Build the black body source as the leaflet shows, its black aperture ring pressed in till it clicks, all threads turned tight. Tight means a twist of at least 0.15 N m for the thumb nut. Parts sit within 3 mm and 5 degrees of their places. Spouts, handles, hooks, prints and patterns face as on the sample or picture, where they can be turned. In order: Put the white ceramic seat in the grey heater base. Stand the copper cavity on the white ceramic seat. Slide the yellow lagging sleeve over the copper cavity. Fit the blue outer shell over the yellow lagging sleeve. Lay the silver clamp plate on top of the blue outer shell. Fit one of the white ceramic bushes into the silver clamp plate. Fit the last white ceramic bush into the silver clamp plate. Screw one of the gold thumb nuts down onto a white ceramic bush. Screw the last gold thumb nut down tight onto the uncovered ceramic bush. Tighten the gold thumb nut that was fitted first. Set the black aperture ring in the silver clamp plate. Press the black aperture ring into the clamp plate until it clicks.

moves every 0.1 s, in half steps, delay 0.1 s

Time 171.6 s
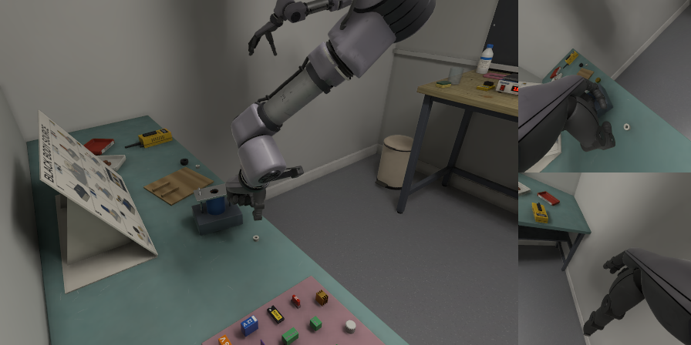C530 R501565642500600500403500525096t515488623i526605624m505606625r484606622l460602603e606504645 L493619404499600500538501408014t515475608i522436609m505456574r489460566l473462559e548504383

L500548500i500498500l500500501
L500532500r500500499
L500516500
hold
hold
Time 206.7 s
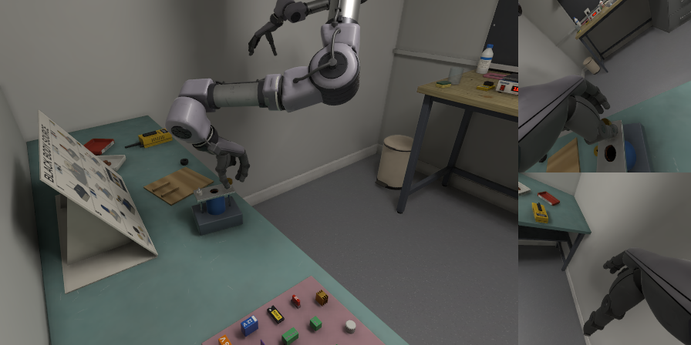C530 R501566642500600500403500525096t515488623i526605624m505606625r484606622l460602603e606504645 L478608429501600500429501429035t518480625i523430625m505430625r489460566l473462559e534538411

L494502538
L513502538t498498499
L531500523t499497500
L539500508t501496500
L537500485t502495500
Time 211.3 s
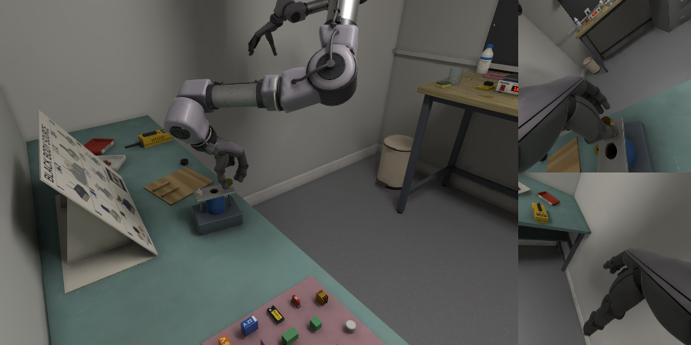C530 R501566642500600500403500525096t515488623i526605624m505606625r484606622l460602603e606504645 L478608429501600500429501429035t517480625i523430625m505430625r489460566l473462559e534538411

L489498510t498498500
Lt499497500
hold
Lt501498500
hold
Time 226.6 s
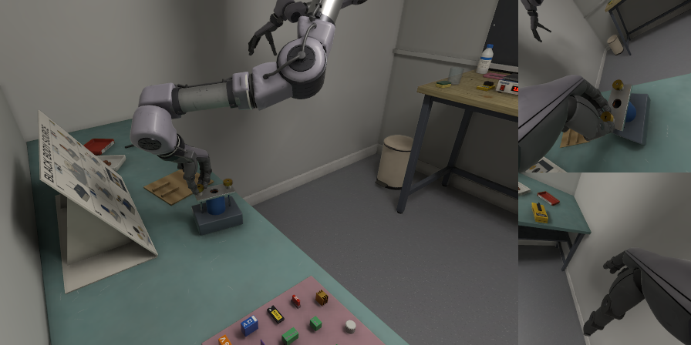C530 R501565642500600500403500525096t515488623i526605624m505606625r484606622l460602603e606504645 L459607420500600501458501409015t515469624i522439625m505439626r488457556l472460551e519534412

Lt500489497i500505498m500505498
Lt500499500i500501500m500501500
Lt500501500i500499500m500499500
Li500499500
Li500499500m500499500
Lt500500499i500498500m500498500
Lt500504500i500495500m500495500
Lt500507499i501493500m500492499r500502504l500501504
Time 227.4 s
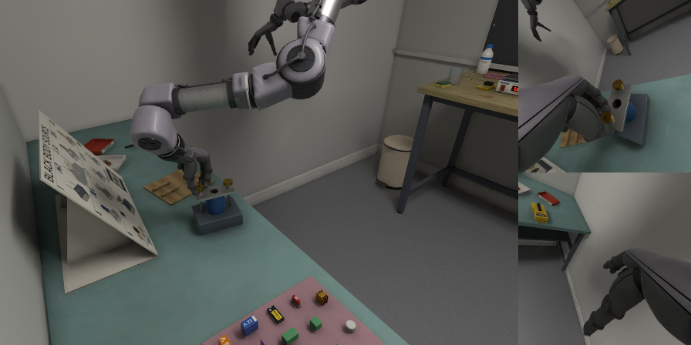C530 R501565642500600500403500525096t515488623i526605624m505606625r484606622l460602603e606504645 L459608420501600500458500409021t515472624i522436625m505436626r488457556l472460551e519535413

Lt500505500r500503506
Lt500502500m500497500r500502508l500501505
Lt500499500l500501504
Lr500500504l500501504
L494500505
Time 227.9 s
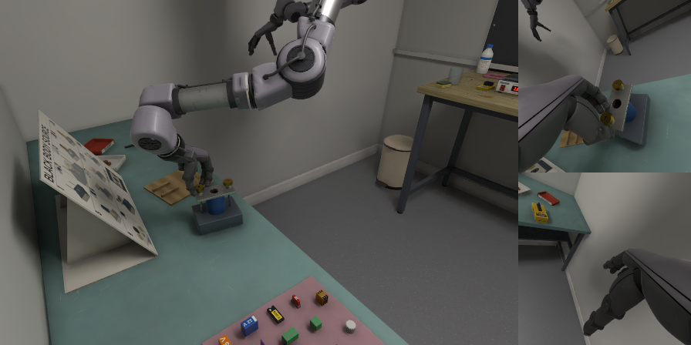C530 R501565642500600500403500525096t515488623i526605624m505606625r484606622l460602603e606504645 L459608420501600500458500409032t515477624i523430625m505429625r489460564l473462558e519535413

L484502518
L481502526
L491502518500502500500
L497500504
hold
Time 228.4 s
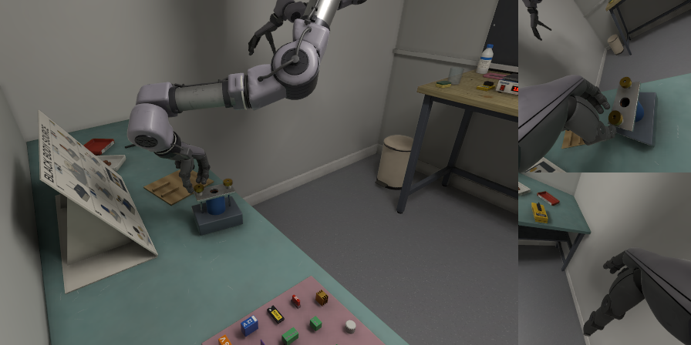C530 R501565642500600500403500525096t515488623i526605624m505606625r484606622l460602603e606504645 L456608424500600500457500410032t515477624i523430625m505430625r489460566l473462559e517536416

hold
hold
L504500500
L507498506
L508498518
L509500533
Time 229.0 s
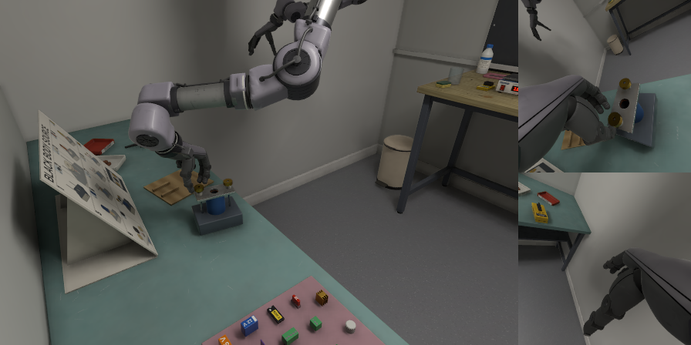C530 R501565642500600500403500525096t515488623i526605624m505606625r484606622l460602603e606504645 L457608426500600500457500410034t514479624i523430625m505430625r489460566l473462559e518537416

L521502535
L535502523t502496500
L540500497
L536502474
L519502460t503501501
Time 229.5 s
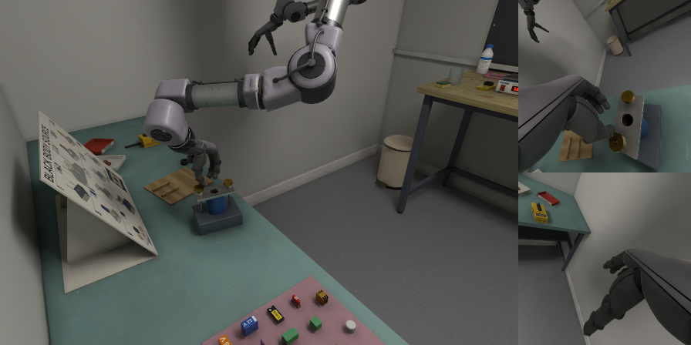C530 R501565642500600500403500525096t515488623i526605624m505606625r484606622l460602603e606504645 L464608429500600500457500410028t514473624i523430625m505430625r489460566l473462559e527537412

L496500458t502504501
L476498467
L465500481t499505500
L461500503t498504500
L465500519t497503500
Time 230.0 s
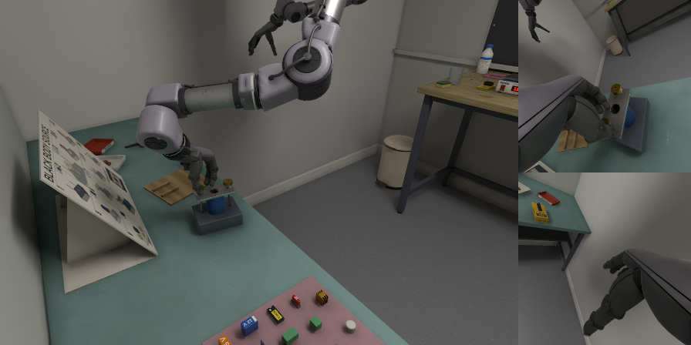C530 R501566642500600500403500525096t515488623i526605624m505606625r484606622l460602603e606504645 L459608422501600500457501409034t518479625i523430625m505430625r489460566l473462559e520535413

L476500515t497500500
L487500506t498498500
L495500498t499497500
hold
hold
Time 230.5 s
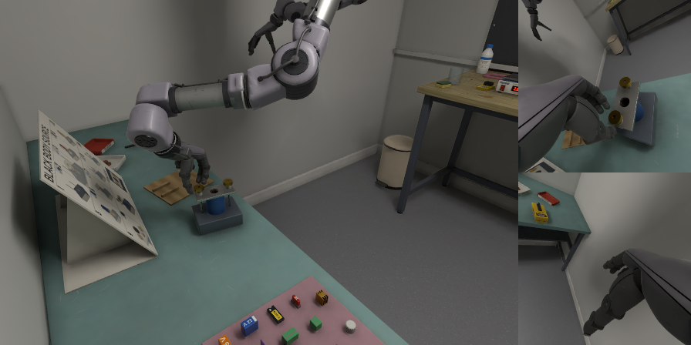C530 R501565642500600500403500525096t515488623i526605624m505606625r484606622l460602603e606504645 L456608424500600500457500410033t514478625i523430625m505430625r489460566l473462559e517536416

Lt501499500
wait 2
L503500501
L506498504
L507498519
L508500532
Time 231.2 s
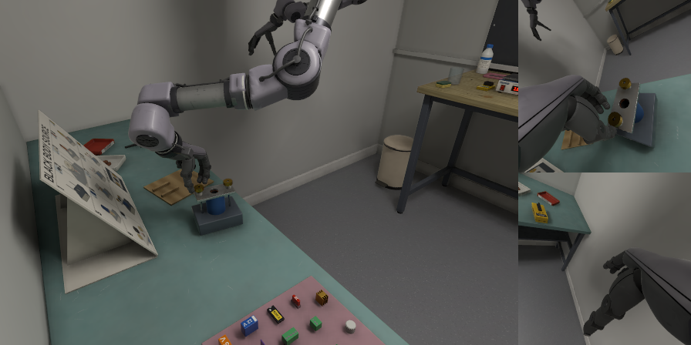C530 R501565642500600500403500525096t515488623i526605624m505606625r484606622l460602603e606504645 L457608425500600500457500410033t515478625i523430625m505430625r489460566l473462559e518536416

L521502536t500498499
L538502524t501496499
L541500498
L535500475
L517500461t503501500
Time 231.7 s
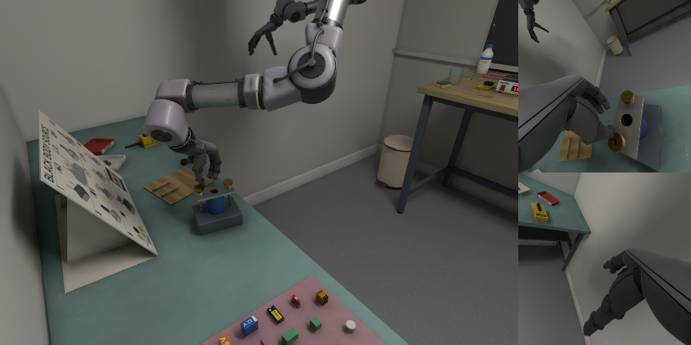C530 R501565642500600500403500525096t515488623i526605624m505606625r484606622l460602603e606504645 L464608430500600500457500410029t514474624i523430625m505430625r489460566l473462559e525537413

L496500458
L477500464t501505501
L464500479t499506501
L461500503t498505501
L465498521t497503500
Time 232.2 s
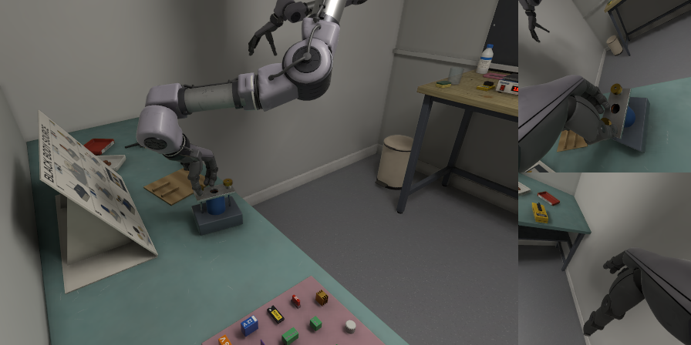C530 R501566642500600500403500525096t515488623i526605624m505606625r484606622l460602603e606504645 L460608422501600500458501409033t518478624i523430625m505430625r489460566l473462559e522535412

L482500533t497500500
L498500538t498497500
L521500535
L535500523t500495500
L541502498t502496499
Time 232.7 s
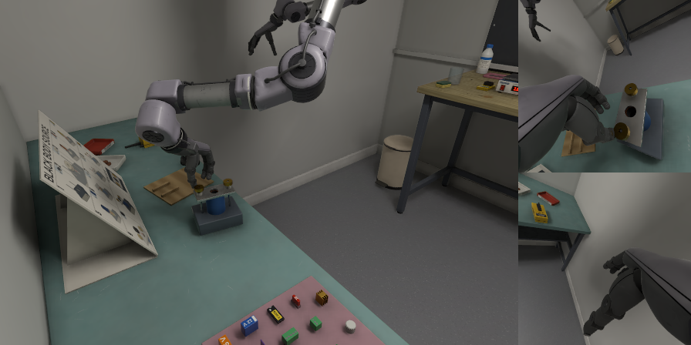C530 R501565642500600500403500525096t515488623i526605624m505606625r484606622l460602603e606504645 L459608430500600500457500410035t512480625i523430625m505430625r489460566l473462559e521538416

L537502476t503497500
L517500461t504500500
L497500455t503503501
L477500464
L463500478t499506501
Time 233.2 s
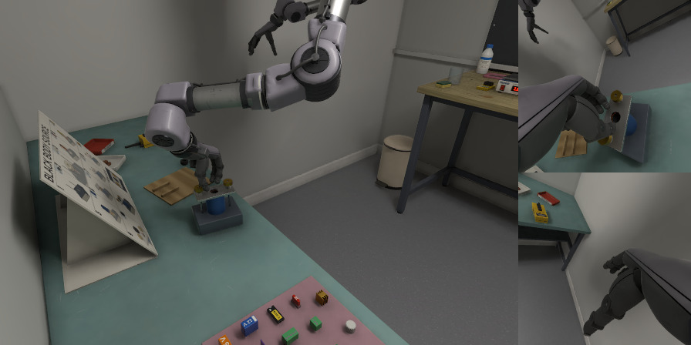C530 R501566642500600500403500525096t515488623i526605624m505606625r484606622l460602603e606504645 L463608423501600500457500410029t518474624i523430625m505430625r489460566l473462559e525535410

L461500501t498505500
L464498517t496504500
L475500516
L485500505t498498499
Lt499497500
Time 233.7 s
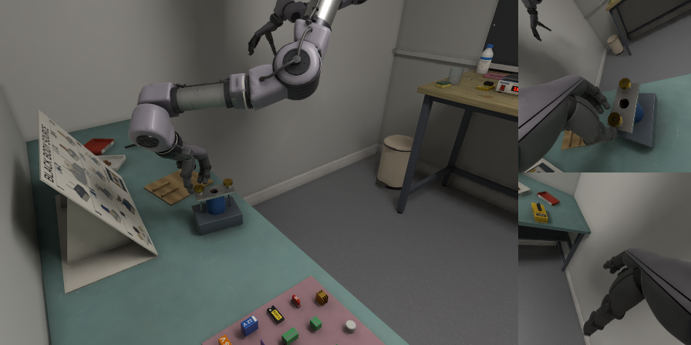C530 R501565642500600500403500525096t515488623i526605624m505606625r484606622l460602603e606504645 L456608424501600500457501410035t515480625i523430625m505430625r489460566l473462559e518536416

Lt500498500
hold
Lt501499500
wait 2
L503500501
L507500506
L508500521
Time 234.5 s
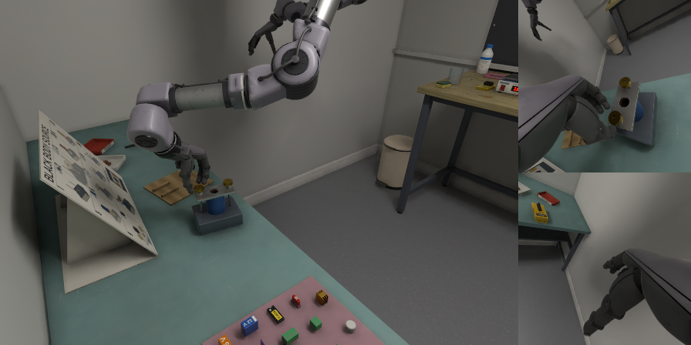C530 R501565642500600500403500525096t515488623i526605624m505606625r484606622l460602603e606504645 L456608424500600500457500410032t515477624i523430625m505430625r489460566l473462559e517536416

L509500533
L521502535
L537502522t501496499
L541500498t501497500
L535500475t502498500
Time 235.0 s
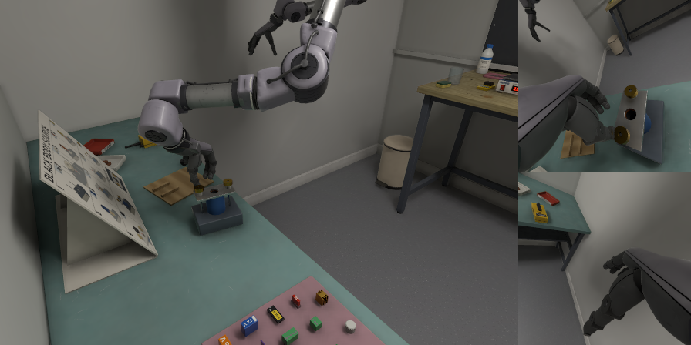C530 R501565642500600500403500525096t515488623i526605624m505606625r484606622l460602603e606504645 L460608431500600500457500410032t513477624i523430625m505430625r489460566l473462559e523538415

L515502462t502501500
L496500458
L476500467t500505501
L465498481t499506501
L462500504t498505501
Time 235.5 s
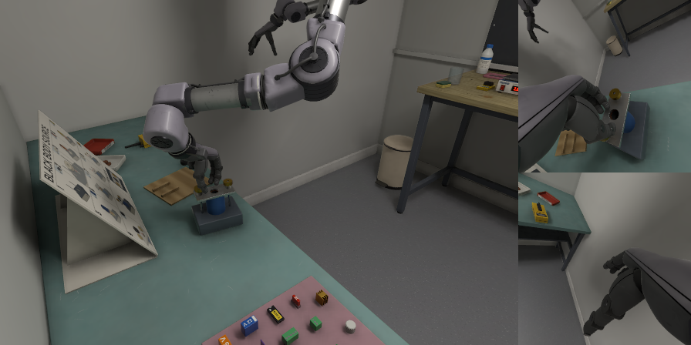C530 R501566642500600500403500525096t515488623i526605624m505606625r484606622l460602603e606504645 L463608422501600500457500410029t517474624i523430625m505430625r489460566l473462559e524535410

L465500519
L475500516t496500500
L487498506t497497500
L495498498t499497500
Lt501498500
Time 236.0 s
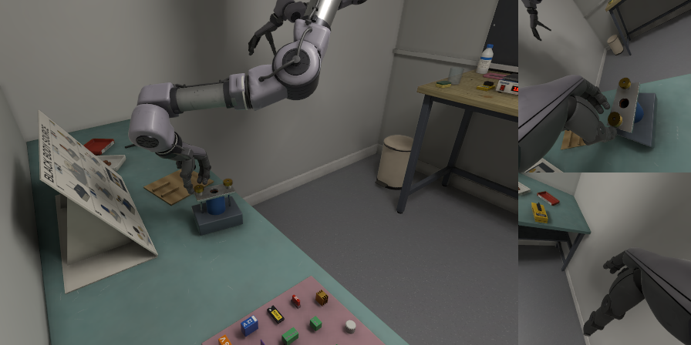C530 R501565642500600500403500525096t515488623i526605624m505606625r484606622l460602603e606504645 L456608424501600500457500410034t514479625i523430625m505430625r489460566l473462559e517536416

hold
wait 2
L503502501
L504502505500498500500
L505500520500488500500
L504500533500478500500
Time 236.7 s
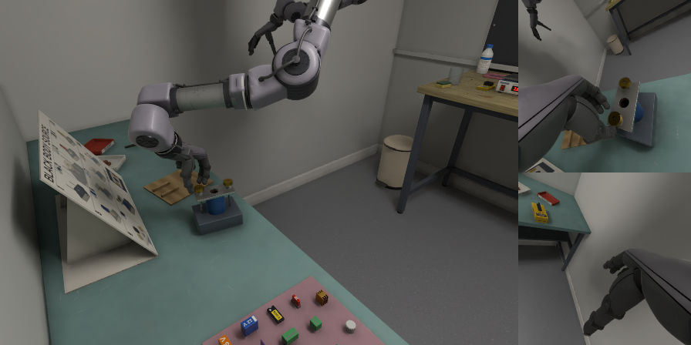C530 R501565642500600500403500525096t515488623i526605624m505606625r484606622l460602603e606504645 L456608425500600500459500409033t515478625i523430625m505430625r489460566l473462559e519537416

L514502535500474500500t501497499
L525502526500472500500
L534502502500470500500t502497499
L531500481501470502500
L517500466501472502500t502502501
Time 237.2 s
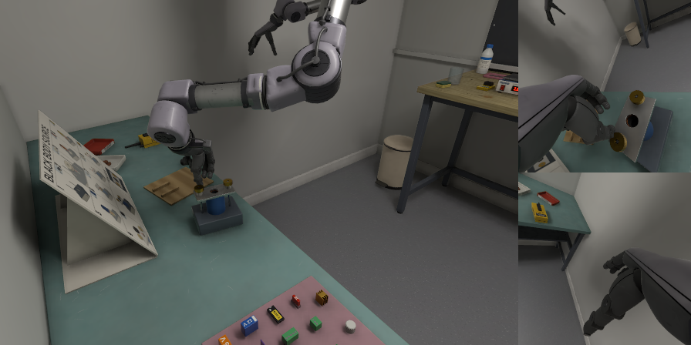C530 R501565642500600500403500525096t515488623i526605624m505606625r484606622l460602603e606504645 L461608430500600500482500402028t514473623i523430625m505430625r489460566l473462559e531534407

L498500459500472500500t501505501
L477500464502472499500t500505501
L466500474500472500500t499505501
L457498494501472502500t498504501
L459498511501472502500t497501500
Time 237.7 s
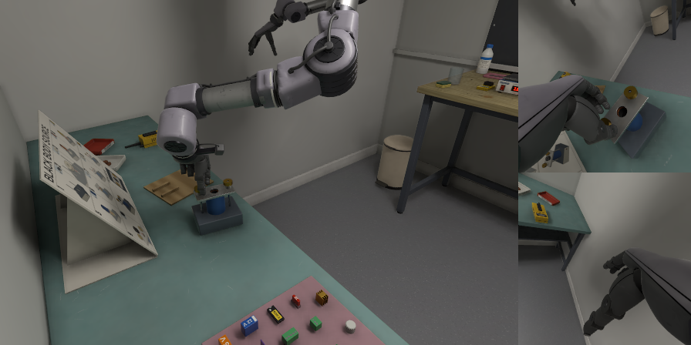C530 R501566642500600500403500525096t515488623i526605624m505606625r484606622l460602603e606504645 L459608423501600500506500400033t517478625i523430625m505430625r489460566l473462559e531530403

L468500526500472500500
L483502534500474500500t499497499
L502502537500474500500t500496499
L515502533500472500500t501496499
L510498526500468500500t502497500
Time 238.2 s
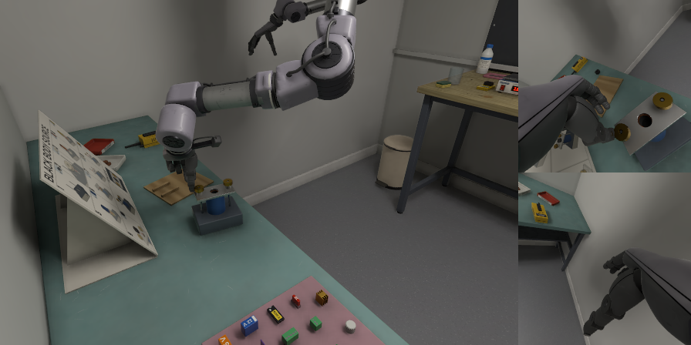C530 R501565642500600500403500525096t515488623i526605624m505606625r484606622l460602603e606504645 L453608430500600500533500405033t512478624i523430625m505430625r489460566l473462559e535533405

L500496515500464500500t503499500
L512496501498462501500
L534500488498462501500t501501500
L542502472501462502500
L527500459501466502500
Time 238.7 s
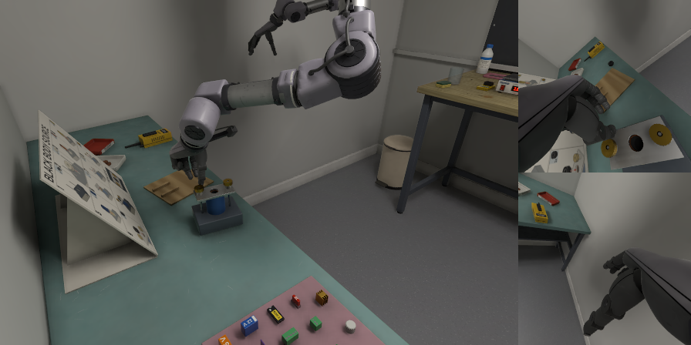C530 R501565642500600500403500525096t515488623i526605624m505606625r484606622l460602603e606504645 L458608430500600499562499422031t515476624i523430625m505430625r489460566l473462559e546528398

L505502454500478500500
L489508459500486500500
L488508475500464500500
L496504491500436500500
L501500502500420500500
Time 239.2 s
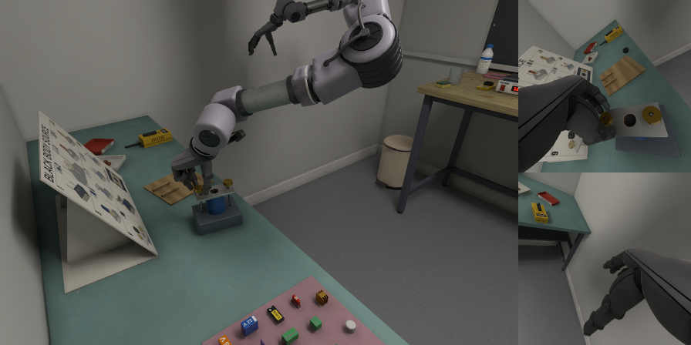C530 R501565642500600500403500525096t515488623i526605624m505606625r484606622l460602603e606504645 L458609421500600500579500438032t515477624i523430625m505430625r489460566l473462559e548525396

L499498503500416500500
L498500501498410501500
L498500501498402501500
L496500502499400503500
L497500499498398501500
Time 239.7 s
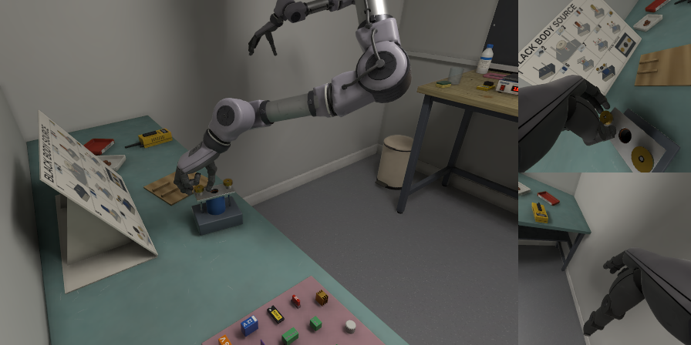C530 R501565642500600500403500525096t515488623i526605624m505606625r484606622l460602603e606504645 L458609421501600501599499513032t515477624i523430625m505430625r489460566l473462559e559538410

L500500500497398499500
L500500500497398499500
L498500501497398499500
L500500500497398499500
L500498500497396499500
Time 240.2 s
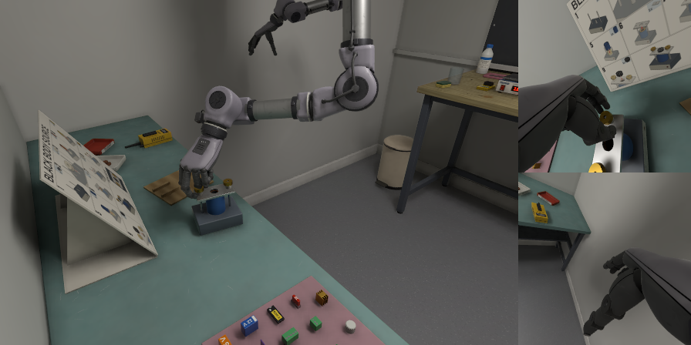C530 R501565642500600500403500525096t515488623i526605624m505606625r484606622l460602603e606504645 L458609420500600501541499591032t515477624i523430625m505430625r489460566l473462559e548553437

L500498500499396498500
L498498501499414498500
L501498502499450498500
L503500501
hold
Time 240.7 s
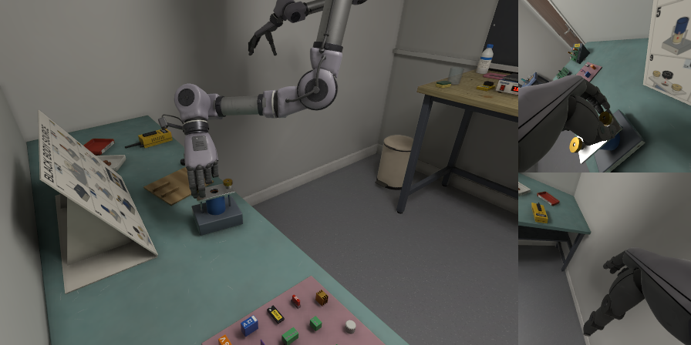C530 R501565642500600500403500525096t515488623i526605624m505606625r484606622l460602603e606504645 L458609420499600500475500597032t515477624i523430625m505430625r489460566l473462559e534553444

hold
hold
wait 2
Lt500499501i500502501m500503500
Lt500496501i500504501m500505500
Li500505500m500505500
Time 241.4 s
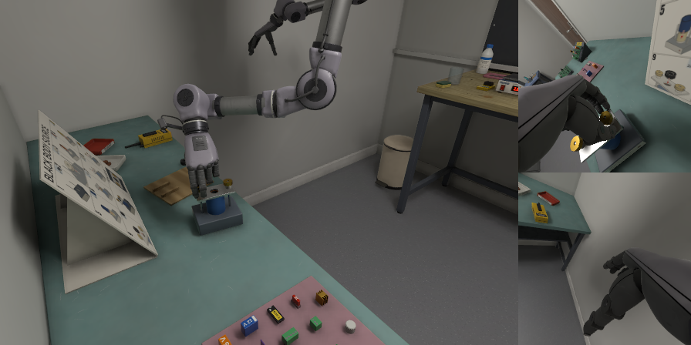C530 R501565642500600500403500525096t515488623i526605624m505606625r484606622l460602603e606504645 L458609420500600500475500597031t515477624i523430625m505430626r489460566l473462559e533553444

Lt500494500i499507500m500506500
Lt500494500i499507500m500506500
Lt500494500i499507500m500506500
Lt500498499i500504499m500501499
Lt501490497i500506498m500504498r500500499l500500499
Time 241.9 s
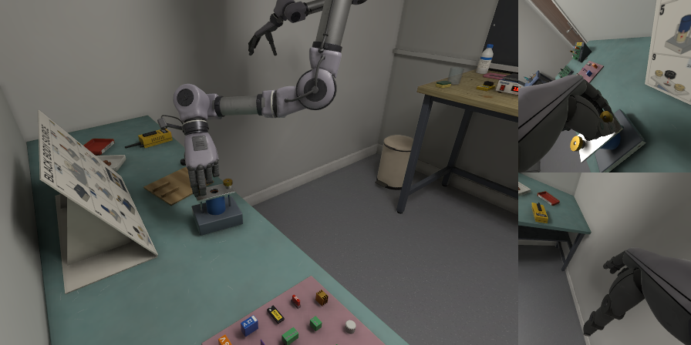C530 R501565642500600500403500525096t515488623i526605624m505606625r484606622l460602603e606504645 L458609420500600500475500597018t515472625i522439626m505438626r489460566l473462559e533553444

Lt501481494i499509496m500508496r500500497l500500497
Lt502475491i499513495m500511495
L500498500500516500500r500500497l500500498
L500498500500556500500r500500497l500500498
L500500500500592500500l500500498
L500500500500610500500r500500497l500500498
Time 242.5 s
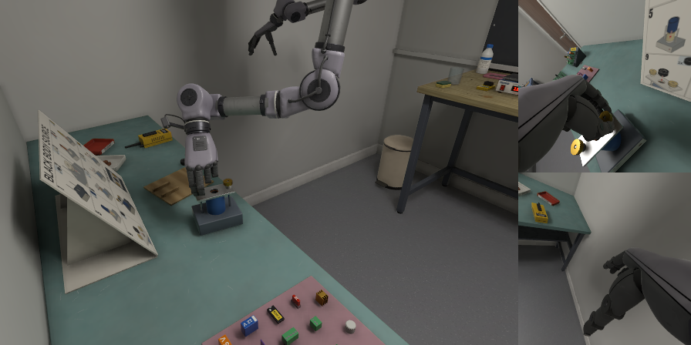C530 R501565642500600500403500525096t515488623i526605624m505606625r484606622l460602603e606504645 L458609420500600501501499600015t515469624i522439626m505439625r489460561l473462555e542554441

L500500500500610500500
L501500502501608502500r500499497l500499498
L501498502501612502500
L501500502501612502500
L501500502501610502500r500499499l500499498
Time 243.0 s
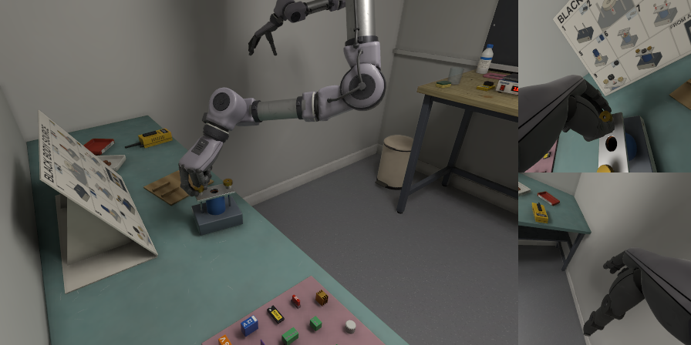C530 R501565642500600500403500525096t515488623i526605624m505606625r484606622l460602603e606504645 L458609421501600500579499561015t515470624i522439626m505439625r488459557l473461553e557548425

L503498501503606501500
L500498500503604501500
L500500500503596501500t503477492r500499499l500499499
L500500500502586499500
L500498500502568499500
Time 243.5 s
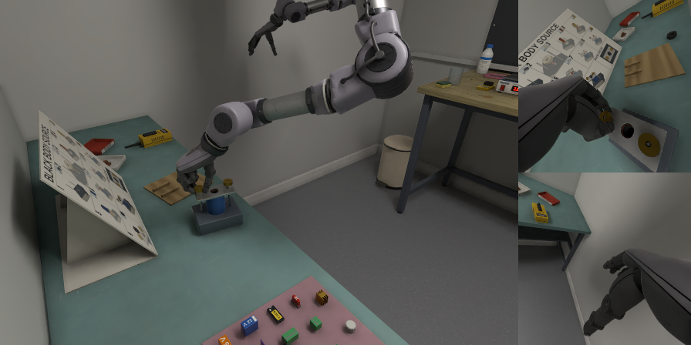C530 R501566642500600500403500525096t515488623i526605624m505606625r484606622l460602603e606504645 L458609421500600499596500471015t515470624i522440626m505439625r488458556l472460551e556531402

L500498500502542499500
L500498500502522499500
L498498501502510499500
L498500501500504500500
hold
